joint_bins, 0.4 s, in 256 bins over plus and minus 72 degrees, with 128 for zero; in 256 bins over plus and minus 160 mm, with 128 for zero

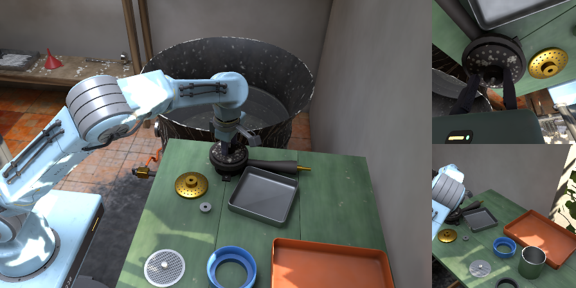R joints -2 42 47 86 -55 78 -126, 545 277 79, 0 0 -100, -36 -93 0, 44. Torso joints 476. Camera 613 -446 759, -10 73 -67, 99 13 0

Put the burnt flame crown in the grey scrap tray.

128 128 128 128 128 128 128 13 128
